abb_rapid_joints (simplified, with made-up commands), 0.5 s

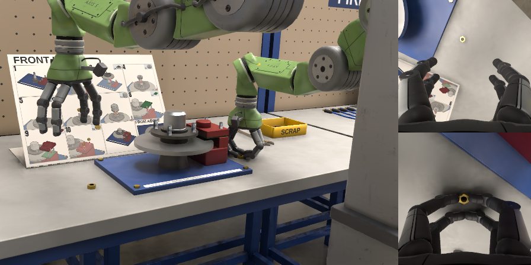R joints 1 9 24 57 144 109 111, 535 -206 -3, 0 -1 -100, 84 54 0, 14, tips 18 -16 130, 18 14 130, -18 7 130, -18 -6 130. L joints 12 -9 74 36 45 -126 -27, 522 290 143, 0 0 -100, -50 86 0, 105, tips 19 61 147, 18 -60 147, -18 -61 147, -18 61 147. Torso joints 847. Base. Camera -407 579 364, 81 -54 -24, -55 -84 5
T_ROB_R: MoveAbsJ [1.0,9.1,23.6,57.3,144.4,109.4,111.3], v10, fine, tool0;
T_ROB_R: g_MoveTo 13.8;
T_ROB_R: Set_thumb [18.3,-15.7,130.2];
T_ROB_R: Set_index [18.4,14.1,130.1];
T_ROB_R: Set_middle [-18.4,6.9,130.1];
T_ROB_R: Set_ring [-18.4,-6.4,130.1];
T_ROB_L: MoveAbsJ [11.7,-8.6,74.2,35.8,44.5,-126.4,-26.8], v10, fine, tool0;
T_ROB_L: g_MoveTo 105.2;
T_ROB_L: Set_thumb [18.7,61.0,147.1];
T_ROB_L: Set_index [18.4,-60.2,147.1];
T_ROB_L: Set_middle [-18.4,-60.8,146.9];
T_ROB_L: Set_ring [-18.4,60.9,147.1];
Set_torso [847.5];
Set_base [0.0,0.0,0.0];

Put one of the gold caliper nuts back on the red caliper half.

T_ROB_R: MoveAbsJ [1.0,7.3,27.1,59.5,141.5,115.0,108.4], v30, fine, tool0;
T_ROB_R: g_MoveTo 0.0;
T_ROB_R: Set_thumb [18.2,-10.0,128.2];
T_ROB_R: Set_index [18.4,5.9,127.1];
T_ROB_R: Set_middle [-18.4,0.1,126.4];
T_ROB_R: Set_ring [-18.4,0.4,126.4];
T_ROB_L: MoveAbsJ [11.8,-8.8,74.3,35.9,44.6,-126.4,-26.8], v10, fine, tool0;
T_ROB_L: g_MoveTo 105.5;
T_ROB_L: Set_index [18.4,-60.4,147.0];
T_ROB_L: Set_middle [-18.4,-61.7,146.8];
T_ROB_L: Set_ring [-18.4,60.6,147.1];
Set_base [0.2,-0.1,0.0];
